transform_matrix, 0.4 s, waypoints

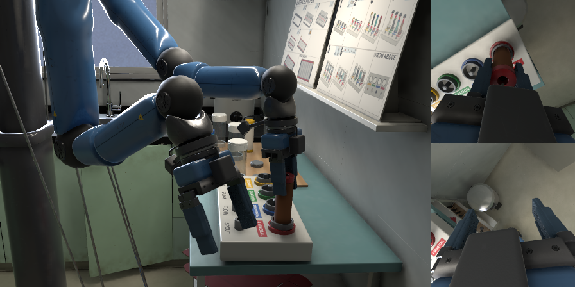R 375 -485 179, 35 -32 -88, -68 -73 0, 94. L 523 -249 156, 11 -10 -99, -68 -73 0, 37. Base. Camera 310 -1028 486, 7 96 -28, 100 -7 2
right matrix: 0.647 -0.680 0.345 0.375 -0.598 -0.733 -0.323 -0.485 0.473 0.002 -0.881 0.179; gripper: 0.094
left matrix: 0.724 -0.681 0.109 0.523 -0.674 -0.732 -0.098 -0.249 0.146 -0.002 -0.989 0.156; gripper: 0.037
base: 0.000 0.000 0.000

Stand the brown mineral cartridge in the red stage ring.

right matrix: 0.648 -0.680 0.344 0.376 -0.599 -0.733 -0.322 -0.485 0.471 0.003 -0.882 0.178
left matrix: 0.724 -0.681 0.106 0.522 -0.674 -0.732 -0.096 -0.247 0.143 -0.002 -0.990 0.144; gripper: 0.027
